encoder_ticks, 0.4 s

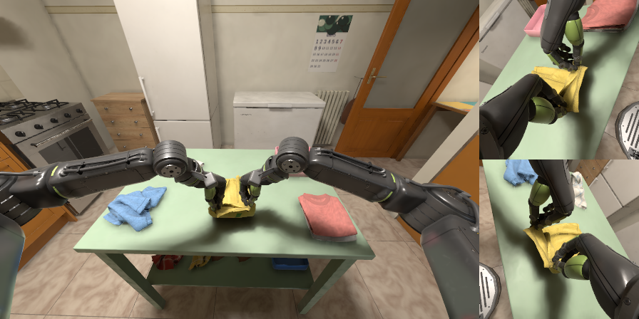R joints 81 34 -73 110 76 -75 33, 435 -26 910, -16 -1 -99, 71 70 -12, 0, tips 16 50 123, 23 60 125, 4 60 125, -13 54 121, -28 56 109. L joints 91 45 -86 117 80 -67 40, 425 83 907, -18 -1 -98, -80 59 14, 0, tips 15 -39 125, 21 -51 126, 2 -50 125, -12 -47 122, -28 -49 109. Torso joints 327. Base. Camera 106 2 1312, 81 2 -58, 2 -100 0
2969,2430,1212,3303,2913,1196,2428,0,16,50,123,23,60,125,4,60,125,-13,54,121,-28,56,109,3080,2562,1074,3381,2954,1280,2508,0,15,-39,125,21,-51,126,2,-50,125,-12,-47,122,-28,-49,109,327,0,0,2048

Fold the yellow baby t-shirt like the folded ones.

2969,2430,1212,3304,2913,1196,2428,0,20,85,100,20,37,115,5,50,120,-13,55,121,-28,56,109,3080,2561,1075,3382,2953,1280,2509,0,21,-81,100,18,-24,112,5,-39,119,-12,-48,122,-28,-49,109,327,64,3,2047
